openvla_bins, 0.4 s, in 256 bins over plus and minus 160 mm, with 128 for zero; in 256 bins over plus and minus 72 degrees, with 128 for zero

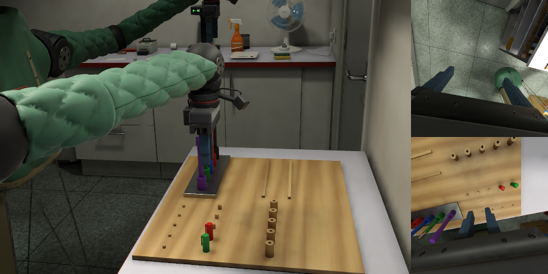R 3 44 1029, 4 94 34, -19 34 -92, 26. L 27 -387 1786, 4 94 33, -18 34 -93, 110. Base. Camera 555, -4 -94 -34

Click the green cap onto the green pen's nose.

124 182 69 128 128 128 59 128 128 128 128 128 128 255 128 128 128
